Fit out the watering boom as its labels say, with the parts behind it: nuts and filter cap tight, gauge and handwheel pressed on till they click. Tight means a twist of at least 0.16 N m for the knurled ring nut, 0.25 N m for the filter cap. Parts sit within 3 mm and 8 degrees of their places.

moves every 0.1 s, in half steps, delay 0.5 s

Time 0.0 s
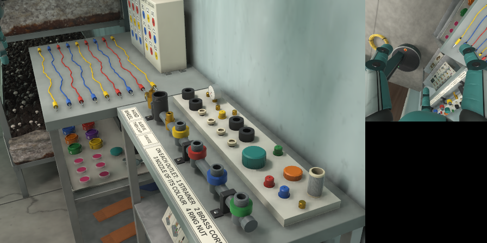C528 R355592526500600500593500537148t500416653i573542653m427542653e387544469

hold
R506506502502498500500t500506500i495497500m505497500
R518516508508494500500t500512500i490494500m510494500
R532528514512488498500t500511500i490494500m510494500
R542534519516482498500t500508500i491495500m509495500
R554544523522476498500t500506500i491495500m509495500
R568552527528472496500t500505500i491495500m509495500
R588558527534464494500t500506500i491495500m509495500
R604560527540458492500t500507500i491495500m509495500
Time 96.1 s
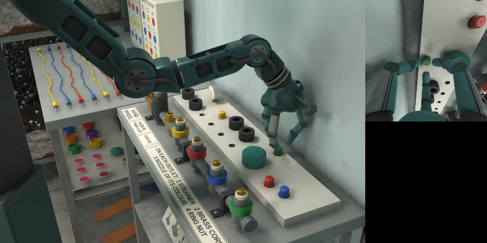C528 R548637469500600500400500502030t500477653i520512652m480512653e466584458

R500506500
hold
R500500500
hold
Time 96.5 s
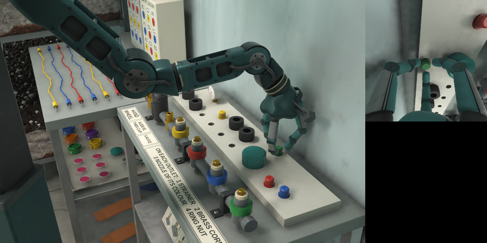C528 R548642469500600500400500502030t500477653i520512652m480512653e465584458

Rt500503500i498499500m503498500
Rt500505500i496498500m505497500
Rt500505500
Ri496498500
Rt500502499i498499499m503498498
Rt500506497i493496497m509495496
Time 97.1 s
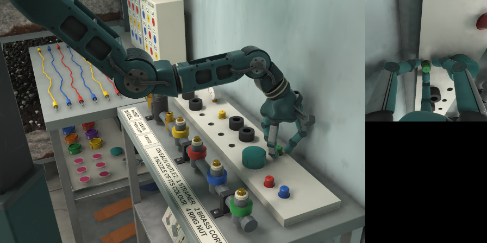C528 R548643469500600500400500502030t500477653i520512652m480512653e465584458

Rt500501499i499499499m502499499
Rt500505498i493496497m507496497
Rt500510496i487493494m512493494
Rt500512495i485491492m515491492
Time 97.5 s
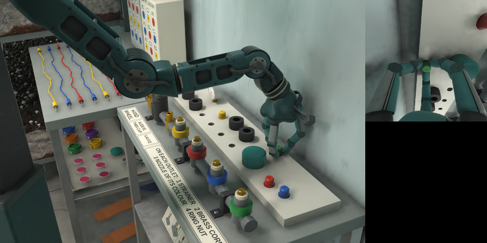C528 R548643469500600500400500502020t500482653i517510652m485509653e465584458

R500498500m515492491
R500490500i487492493m514492492
R498482496500502500500t500509496i488493494m512493493
R492468484500506500500t500508496i489494494m511494494
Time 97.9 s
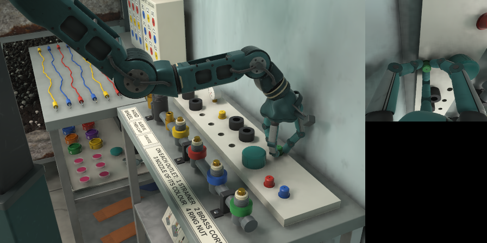C528 R548643469500600500400500502016t500484652i515509651m486508652e465584458

R482460470500510500500i490494495m510494494
R473456450500514500500t500507497i491494496m509495495
R461458432500518500500
R455462417500522500500
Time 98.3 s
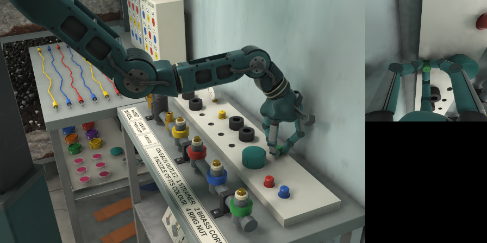C528 R548642469500600500400500502015t500485652i514508651m487507652e465584458

R453466409500526502500i491495496
R451472407500530502500t500506497i492495496m508495496
R451476407500530502500i493495496m507496496
R449478407498530502500t500505498m507496497
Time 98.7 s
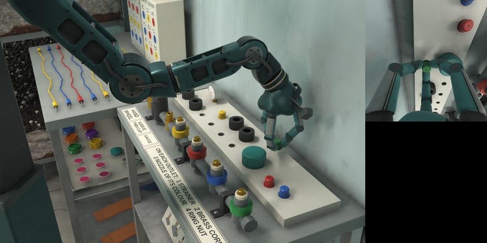C528 R544634461500600500401500510015t500484652i515508652m487508652e461588454

R451478407498528502500
R451482411500524500500t500506497m508496496
R455484417500520500500
R461490430498516502500
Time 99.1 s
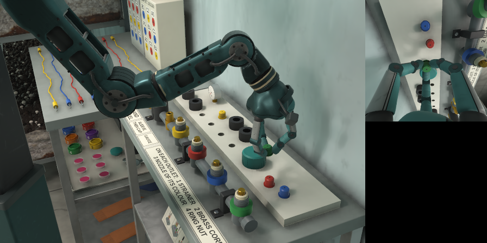C528 R534627443501600501404500529015t500484652i515509652m487508652e454592447

R471494444498510502500
R478498460t500507497i491494495m509495495
R484502472500502500500i491494495
R492504484i491494495m510494495
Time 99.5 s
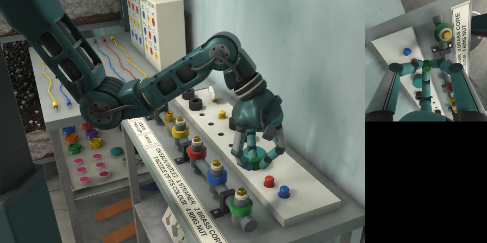C528 R524623424501600501412500547016t500484652i515509652m487508652e449595441

R496504492t500508497i490494495
hold
hold
Rt500507497i492495496m509495495
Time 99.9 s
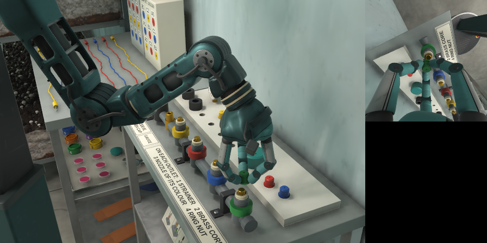C528 R518622413500600500415500552015t500484652i515508652m487508652e447595438

R500500500t500505497i493495496m507496496
Rt500504498i495496497m505497497
R500506500i496497498
R500512500t500506497i493495496m507495496
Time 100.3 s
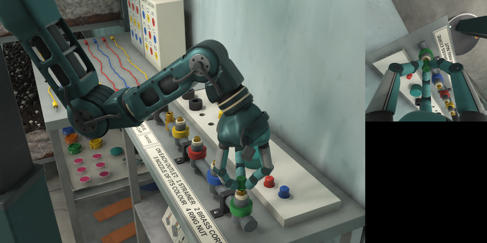C528 R517623412500600500415500553015t500484652i515508651m487508652e446596438

R500516502t500508496i489493494m511493494
R500516500t500509496i488492494
R500514500t500510495i487492493m513492492
R500510500i487492493
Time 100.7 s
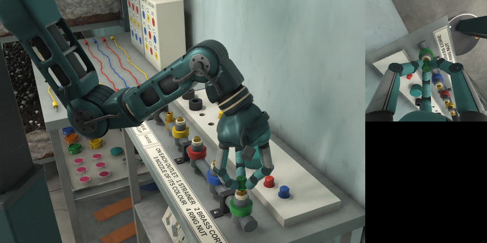C528 R518623412500600500415500553016t500484652i515509652m486508652e446596438

R500506500i488492493m513492493
Ri488492493
hold
hold
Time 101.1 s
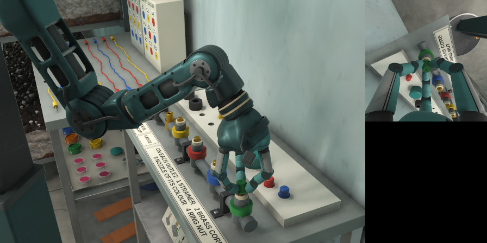C528 R518626412500600500415500553015t500484652i514508651m487508652e445596438

Rt500505498i493496497m507496497
Rt500501500i499500500m501500500
Rt500499500i501500500m499500500
R500500500500502500500t500499500i501501500m499501500
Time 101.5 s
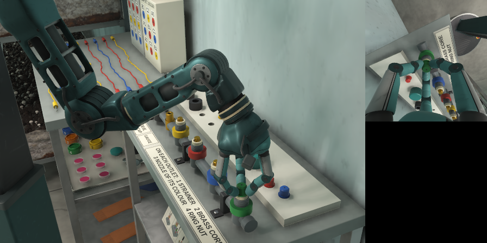C528 R518627412500600500415500553015t500485651i514508651m487507651e445596438

Rt500498499i502501499m498501499
Rt500497500i502501500m498501500
R500490500t500497500i503502500m497502500
R502478502500498500500t500497500i502501500m497502500
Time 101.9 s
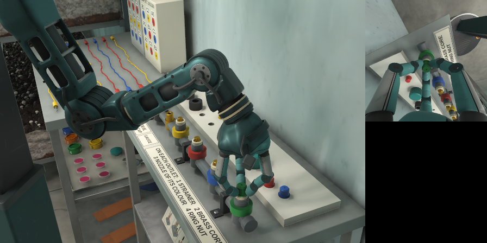C528 R518627412500600500415500553017t500484652i515509652m486508652e445596438

R510464506t500497500i502501500m497502500
R522460514i501501501
R544478529500502500500m498501501
R565508543t500499501
